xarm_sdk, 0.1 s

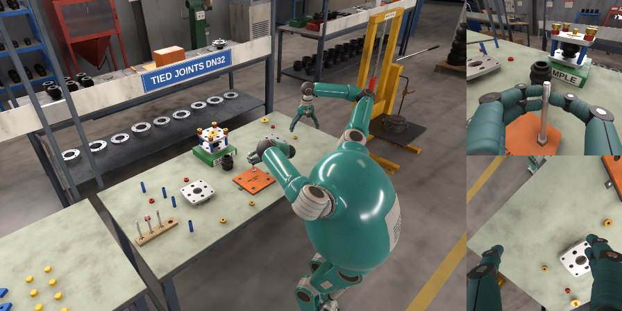R 368 -410 213, 0 -1 -100, 78 62 -1, 126, tips 0 -75 146, 12 74 147, -12 74 147. L 565 -132 107, 91 23 -33, 25 -97 2, 5, tips 0 13 129, 12 -8 130, -12 -9 130. Base. Camera -225 1057 1111, 49 -66 -57, -82 -57 -5
right.set_servo_cartesian([368.1, -409.6, 212.8, -179.6, 0.2, 128.4])
right.set_gripper_position(850)
right.move_thumb(0.0, -74.9, 145.6)
right.move_index(11.5, 73.7, 146.7)
right.move_middle(-11.5, 73.7, 146.7)
left.set_servo_cartesian([565.1, -131.7, 106.8, 175.8, -70.5, 18.6])
left.set_gripper_position(32)
left.move_thumb(0.0, 13.3, 129.5)
left.move_index(11.5, -8.4, 130.1)
left.move_middle(-11.5, -8.8, 130.2)
base.move(0.0, 0.0, 0.0)

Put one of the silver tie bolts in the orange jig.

right.move_index(11.5, 73.6, 146.8)
right.move_middle(-11.5, 73.6, 146.8)
left.set_servo_cartesian([553.6, -134.8, 105.9, 173.5, -77.0, 20.8])
left.set_gripper_position(0)
left.move_thumb(0.0, 7.9, 126.9)
left.move_index(11.5, -4.0, 128.2)
left.move_middle(-11.5, -3.3, 127.4)
base.move(0.1, 0.1, 0.0)
